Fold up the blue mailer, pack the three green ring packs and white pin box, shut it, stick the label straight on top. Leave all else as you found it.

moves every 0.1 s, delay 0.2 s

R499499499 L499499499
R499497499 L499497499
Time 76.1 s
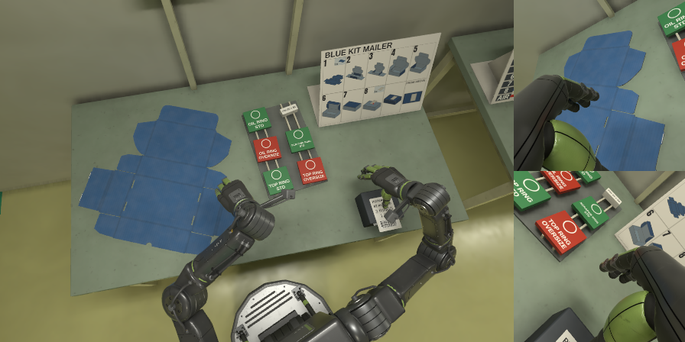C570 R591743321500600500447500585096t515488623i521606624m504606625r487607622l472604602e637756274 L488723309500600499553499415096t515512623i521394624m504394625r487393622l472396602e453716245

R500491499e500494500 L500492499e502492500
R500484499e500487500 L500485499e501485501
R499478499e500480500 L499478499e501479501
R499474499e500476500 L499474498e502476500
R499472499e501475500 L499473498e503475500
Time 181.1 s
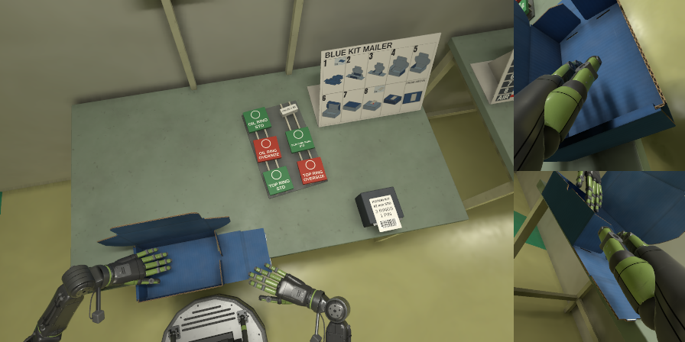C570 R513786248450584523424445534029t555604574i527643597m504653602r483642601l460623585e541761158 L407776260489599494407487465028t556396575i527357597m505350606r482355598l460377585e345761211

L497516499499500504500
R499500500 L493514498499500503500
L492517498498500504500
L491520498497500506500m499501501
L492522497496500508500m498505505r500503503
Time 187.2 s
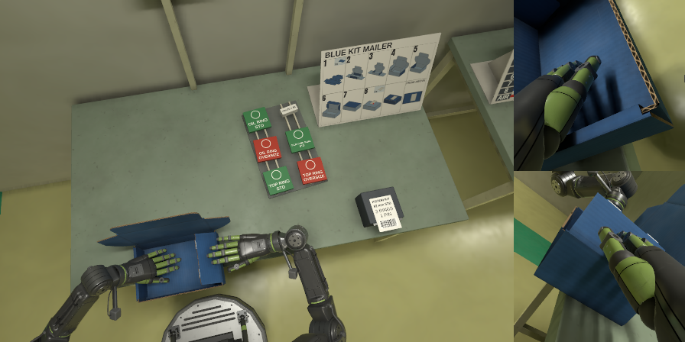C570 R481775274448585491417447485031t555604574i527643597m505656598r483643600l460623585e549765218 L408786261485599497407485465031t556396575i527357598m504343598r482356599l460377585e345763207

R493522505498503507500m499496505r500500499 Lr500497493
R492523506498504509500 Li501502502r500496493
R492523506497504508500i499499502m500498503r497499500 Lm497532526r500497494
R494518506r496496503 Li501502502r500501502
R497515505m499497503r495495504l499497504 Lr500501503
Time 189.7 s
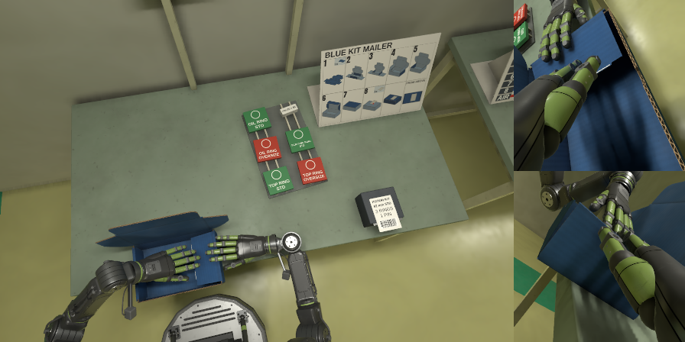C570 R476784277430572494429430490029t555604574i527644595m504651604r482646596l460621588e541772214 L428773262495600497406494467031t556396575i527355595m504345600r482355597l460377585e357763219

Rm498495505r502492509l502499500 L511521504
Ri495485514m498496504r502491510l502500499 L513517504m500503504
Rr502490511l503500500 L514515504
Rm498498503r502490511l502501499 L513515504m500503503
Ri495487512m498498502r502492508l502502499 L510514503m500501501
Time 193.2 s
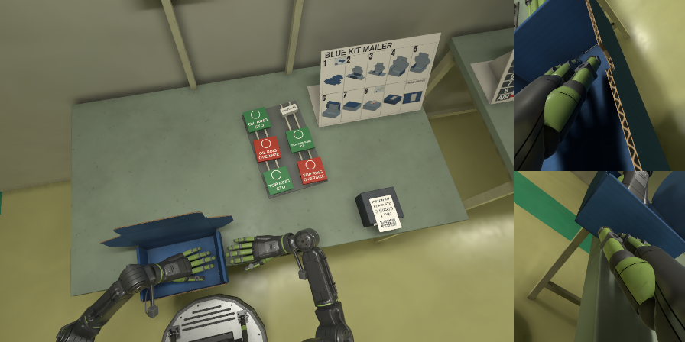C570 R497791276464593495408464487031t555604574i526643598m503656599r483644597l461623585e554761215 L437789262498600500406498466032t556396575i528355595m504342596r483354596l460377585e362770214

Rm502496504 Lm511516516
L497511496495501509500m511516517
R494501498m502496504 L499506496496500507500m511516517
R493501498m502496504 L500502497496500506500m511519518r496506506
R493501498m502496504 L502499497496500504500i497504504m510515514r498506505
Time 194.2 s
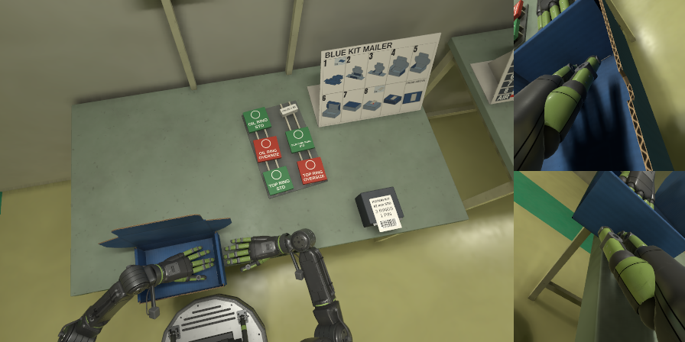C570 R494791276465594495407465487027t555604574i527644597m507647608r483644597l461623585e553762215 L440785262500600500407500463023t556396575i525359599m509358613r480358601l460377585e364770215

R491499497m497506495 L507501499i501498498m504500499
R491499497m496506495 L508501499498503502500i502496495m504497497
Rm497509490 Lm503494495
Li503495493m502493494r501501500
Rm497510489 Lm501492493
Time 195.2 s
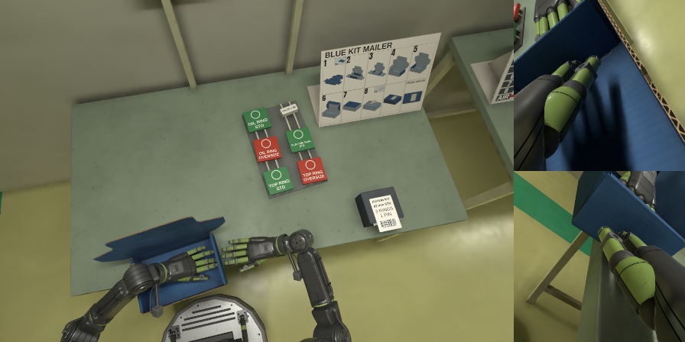C570 R492791275464593494408464487027t555604574i527644597m503647608r483644597l461623585e553763214 L442786263500600498407499464025t556396575i527356597m510355610r483355597l460377585e365770216

R496498497500500499500m501513484 L501503498m495491491
R496498495m502513484 L498508496499502503500m495490490
R497498494500500499500m503513484 L496512495498502505500m496489488
R497498494500500500500m503514482 L495514495498502506500i499502502
R497498495501500500500m508514482 L494516496497502507500i498502503m499494492
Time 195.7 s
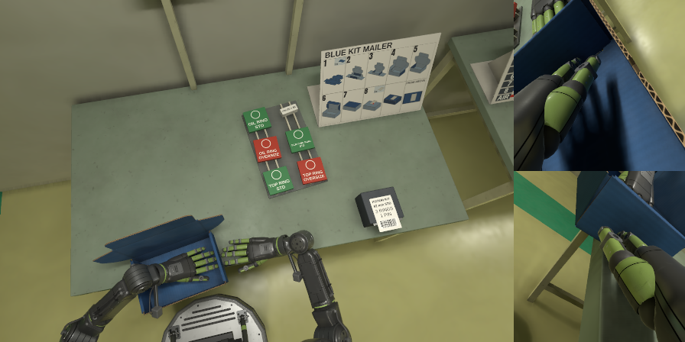C570 R493791274465594494407465489027t555604574i527644597m498649606r483644597l461623585e554762213 L441788261498600499406498466030t556396575i529354594m503347603r483356598l460377585e364770215

R497499497m509514482 L492516496495501509500i498502502m501498498
R499498499501498499500m511513482 L493514496495500510500i499501501m502500499
R501498499m511513482 L495512497m502503503r500502503
R503498500m509510485 Li499504505m503502502
R504498501m509507489 L496511498i498507509m504503505r500505506
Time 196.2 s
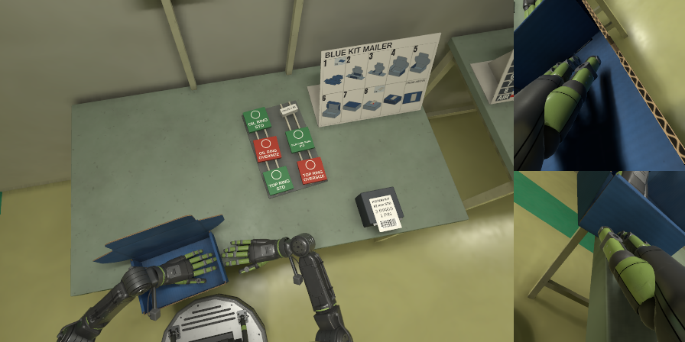C570 R494792274466594495406466491031t555604574i527644597m501657597r483644597l461623585e554762212 L438790260496600499406496466036t556396575i528351590m501338590r482350591l460377585e362770213

R506487505500498504500m507504493 Li498508510m504505507r500507508
R508474509499499511500m504500499 Li498509512m505506509r500507509
R504469510499499514500m497492512 Li498510513m505507511r500508510
R496470508499500515500m495490515 Li498511513m506508512r500508511
R481479504499500511500m495492512 L495511498495501509500i498509511m506508512r500509511
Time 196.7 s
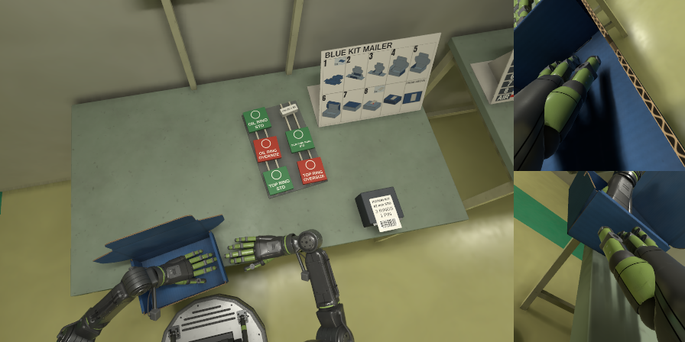C570 R497783276454589494412454489034t555604574i527644597m509662590r483644597l461623585e554761214 L438790260496600499406496466036t556396575i528351590m502338590r482350591l460377585e362770213

R467492498499500505500 Li498510512m507509512r500510512
R459499496e489509503 Li498511512m507509513r500510512
R458501495 Li497511513m507511514r500511513
R473504497 Li497512513m507513516
R490509499500500499500 Li497512513m507516518
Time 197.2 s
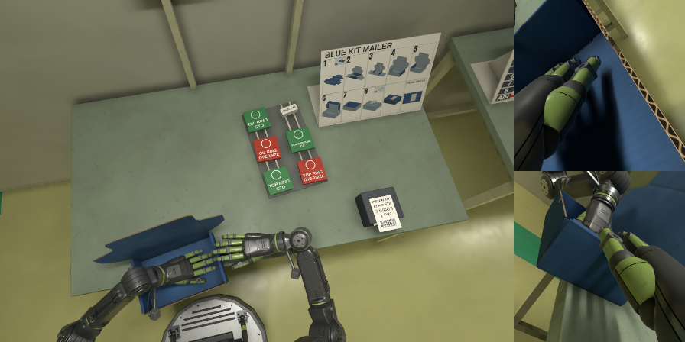C570 R481778276446584493417445490030t555604574i527644597m504654602r483644597l461623585e549766217 L439790261497600500406497467034t556396575i528354593m502340594r482352594l460377585e362770214

R500512500500500498500 Li497511511m508515517r500511512
R501512500500500497500 Li497511510m508516516r500510510
R501509501501500497500t502499502r500499501 L495514497494500509500m508517516r500510510
R501509501501500497500t502498503r500499502 L497512498494501507500i498510509m508518516r500509508
R500510501t501498503i500499502r500499502 L499511498494501506500i498508507
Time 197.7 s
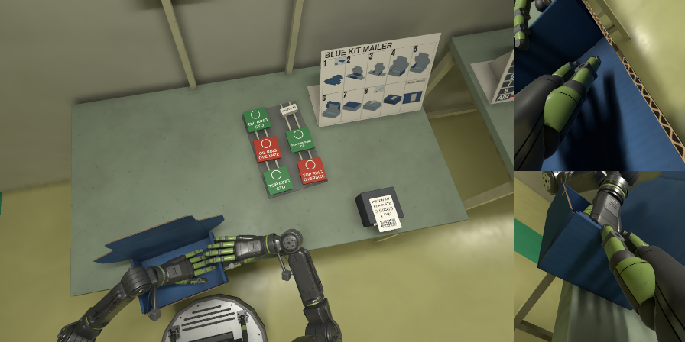C570 R479781275447585493416447490028t555606571i527645595m504654601r483646596l461623585e548767216 L440789261498600501406499466029t556396575i526359599m503345600r482358601l460377585e363770214

R500511500500500496500t501498504i500498503r499499502 L501509499495501506500i498506505m508513511r500506505
R501512500t501497505m500498502 L500509498495501506500i499504503r500505503
R501514500501500495500t501497506i500497504r499497504 Li499501502r500502500
R501515501501500494500t501496507m500497503r500496506 Li499500500m507508507r500500498
R501517501501500493500i500496505 Li499500500r501500497
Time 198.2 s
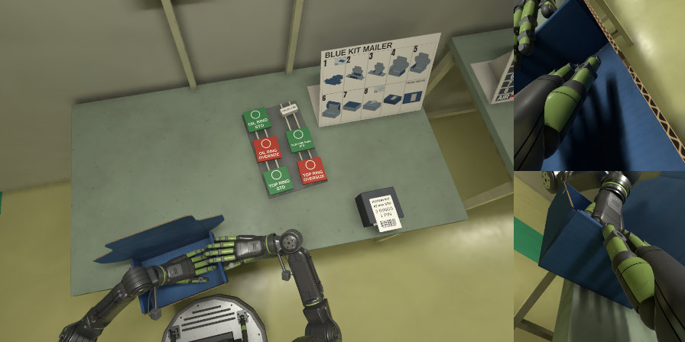C570 R479782275447585493416447490029t555607569i527647592m504655600r482648593l461623585e548767216 L441788261501600500406501466024t556396575i526363603m505350604r482361604l460377585e364770214

Rt502494509i499495507m500497503 Lr501500498
R501517500t502494510i499494507m500497504 Li500499499m507509509r501500498
Ri499493508r499493508 Li500498499m507509509r501499499
Rt502493511m499497504r499493509 Li500498499r500498498
R501518501501499493500t502492512i499492508r499493508 Li500498499m507510511r500498500
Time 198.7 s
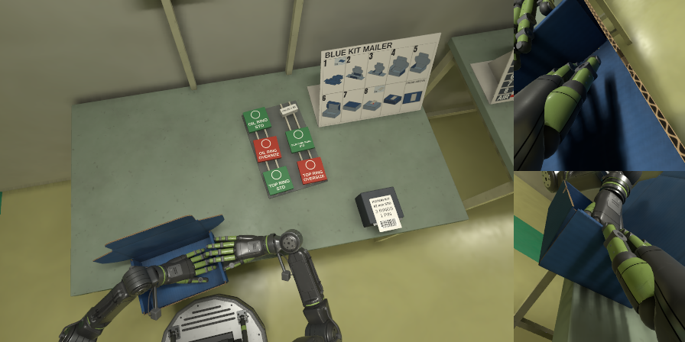C570 R479782275448585493416447490028t555607569i527645594m505654601r482649593l461623585e548767216 L441788261500600499406500466027t556396575i526360600m505347602r483360600l460377585e364770214

R500516503501496494500r499493508 L500505499497501505500
R499514506501493495500i500493508 L500501499i500498498m506511511
R499512508501491496500t503492512i500493507r500492509l499501499 L500499500497501504500i501498497m506510509r500498499
R498508508500490496500t500499502i499493508r500491510 L498497500498500503500i501498497m505510509
R498507505499493496500t499504495r499490510 L483496496498497503500e493499495
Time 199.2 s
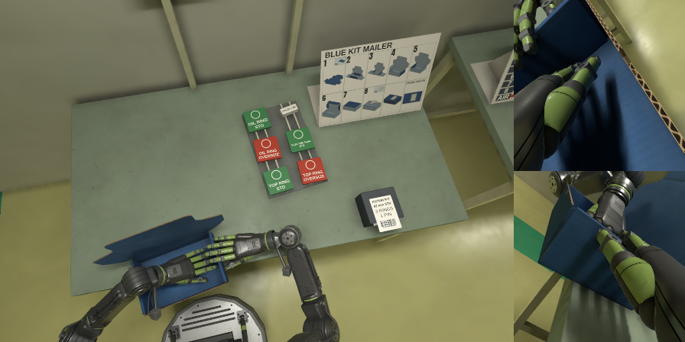C570 R479782277447584489418446482034t557600580i528644596m505654601r483647595l461623585e546767221 L441788261500600499406500465028t556396575i526357598m506349604r483357599l460377585e364770214

R498507502499497495500i498492508 L464496492498494504500
R499508500499499495500i498493507 L454496490499492504500i500498497m499506505
Rt499501498i498493507r499492508l499501498 L453496489499491504500m497505505
Rt501500499i498495506r499492508 L466502493498494504500m497504504
Rt500500499l500500498 L483511497498498504500m499501500
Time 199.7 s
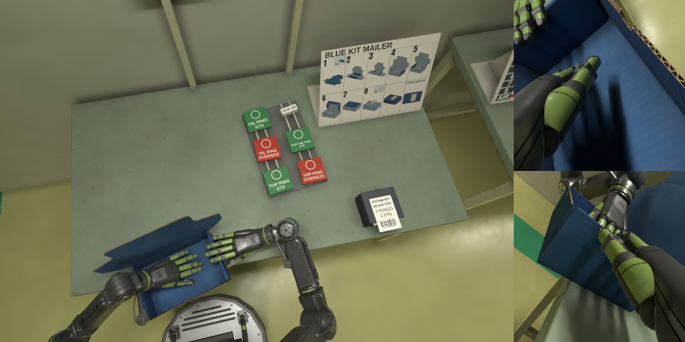C570 R478782278448584487419446476029t556603575i527642597m504653603r482644598l460622586e544766225 L424785257497600498411496454024t556396575i526359600m510355610r483355598l460377585e353769206

Rm499499501l500502497 L492516499497499504500m498499499
L493519499497500505500
R498509506499501495500i499494507l500502496 L493517509497501505500i500498497m494504506
R497509513499503495500l500502496 L492514521496503505500i500499498m493506507r499499499
R497509519498505496500l499503495 L491512530495504506500i500499499m491508510r499499499
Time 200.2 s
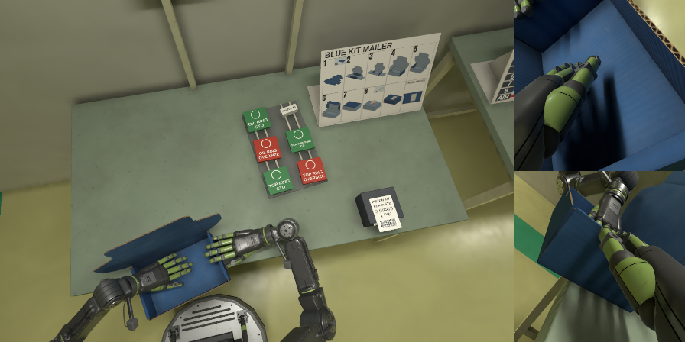C570 R478781279448584487419446477029t556603574i527643597m504652603r482643599l460621587e544766225 L419789256497600499411496454031t556396575i527356597m511343597r483354597l460377585e349768202

R496510520498506495500t502500500r499493507l499503494 L490511533495504507500i498499498m490510511
R496509519499506495500i498494506m500500499l499504493 L490510532495503508500m490509511r499501501
R496509518499506495500t499501500m500501499r499494507l499504492 L491509531496503508500i497500499m489510512
R496509519498506495500i497494506r498494507l499505491 L491509532496503508500i497501500m488511513
R496509519498506495500t499500500r498494506l499504492 L491509532496502507500i497501500m487512513r499501501
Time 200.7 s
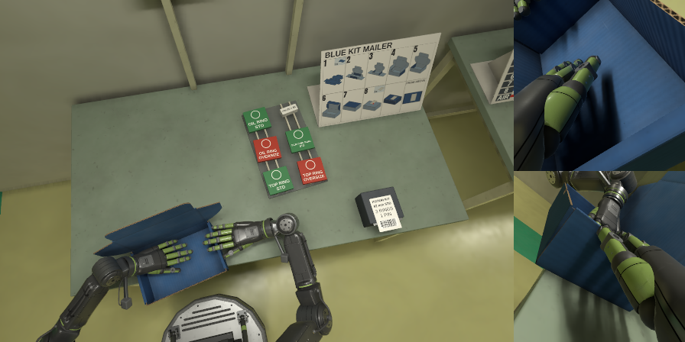C570 R477781288446584492418446484029t557604574i528643597m504652603r483644598l460624584e541766230 L416789271497600500406497465032t556396575i529355595m511342596r483353595l460377585e351765211

R496509518499506495500r498494507l500503495 L490509532496502507500i497501499m489512514r499502501
R496509517499506495500l500500501 L490509530496502508500m489513514r499502502
R497509512498505495500l500499502 L492509521496500508500i498500497m488514515r500504503
Rt499501500r499494506 L495509510i498501500r500503503
R499510502r499493507l500498502 Li500500501m487516516r500503503
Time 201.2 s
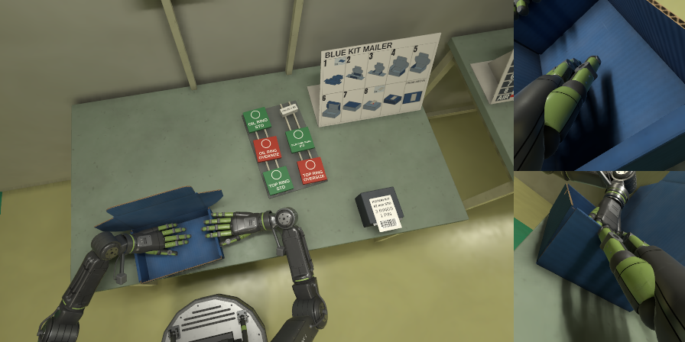C570 R475781296446584496416446492029t556604574i527642598m504653602r482646596l459626582e538766233 L414789285497600500404497473032t556396575i526356594m509342596r482354595l460377585e355760221

Ri498496505r498495506 Li501499501m486516517r501505505
R499508501r499493507l501498502 Li502500502m486517517
R500492498498502497500m501500500r499493507l501500500 L496511501i501502503m485518518
R502472495498503498500 L495512500496496508500m485519518
R502455493499504500500i500498502 L494512498495495508500m484520519
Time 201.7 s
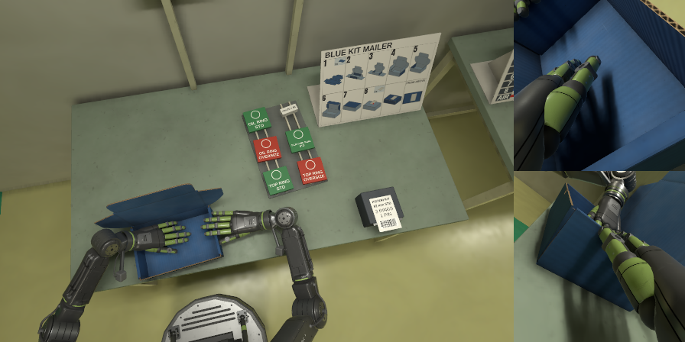C570 R475781296446584497416446493029t555604574i526643598m504653602r482644598l460621587e538766233 L414789286497600500404497473032t556396575i526355595m508343597r481356597l460377585e355760222

R503449492499504501500t501500500i501503496r501504496 L494512497495494509500m484521519r502503504
R503450491499503502500i502504495r501505495l499502497 L494513497495494509500m484522520
R503450492499503503500i501504496r501505495 L493514497495494509500i501502502m485524521r503503505
R502450493499503503500t498500500i501502498 L493514497495494510500
R501450493499503503500t500500501 L492514496i502502502m486525522r504503504
